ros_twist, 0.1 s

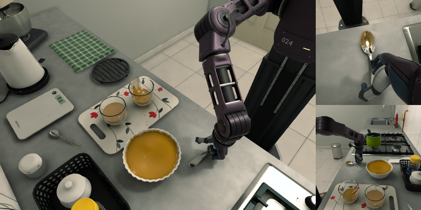R 518 -35 924, 31 -62 -72, -44 57 -69, 32, tips 13 9 91, 13 71 90, 5 37 62, -8 34 55, -18 33 50. Camera 842 118 1539, -43 -49 -76, -73 69 -4

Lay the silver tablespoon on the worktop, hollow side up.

twist: {linear: {x: -0.005, y: 0.016, z: 0.072}, angular: {x: 0.00, y: 0.00, z: 0.00}}
gripper: {position: 0.036}
thumb: {thumb_x: 0.000, thumb_y: 0.000, thumb_z: 0.000}
index: {index_x: 0.000, index_y: 0.000, index_z: 0.000}
middle: {middle_x: 0.000, middle_y: 0.000, middle_z: 0.000}
ring: {ring_x: 0.000, ring_y: 0.000, ring_z: 0.000}
little: {little_x: 0.000, little_y: 0.000, little_z: 0.000}
